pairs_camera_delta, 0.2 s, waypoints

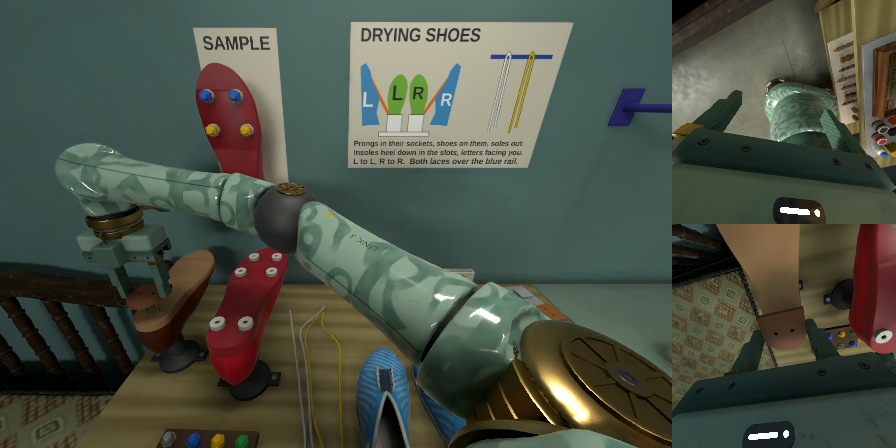R -344 118 462, 1 91 42, 100 -1 0, 58. L -253 548 111, 0 91 42, 57 -35 74, 110. Base. Head -55 25. Camera 1267, 0 -91 -42

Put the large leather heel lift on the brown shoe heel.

R: position x=+0 y=+9 z=+4 rotation rx=-0.1 ry=+0.2 rz=+0.4 grip=-10 | L: position x=+0 y=+0 z=+0 rotation rx=+0.0 ry=+0.0 rz=+0.1 | base forward=+0 left=+0 turn_left=+0.0
